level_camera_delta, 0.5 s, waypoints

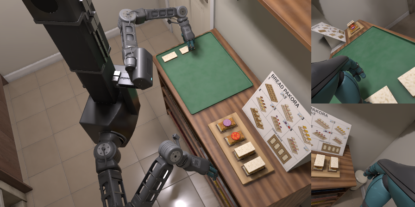R 3 1270 449, 0 100 0, 98 0 -21, 96, tips 15 -12 123, 21 106 124, 4 106 125, -13 107 122. L -14 1535 1387, 1 100 -1, -41 1 91, 59, tips 15 -10 124, 23 -84 125, 6 -84 125, -10 -40 66. Base. Camera 2404, -12 84 53, 99 14 0

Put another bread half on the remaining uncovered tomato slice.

R501500500 L495528520501500500499t500500500i500501500m500500500r500499500 B500500500
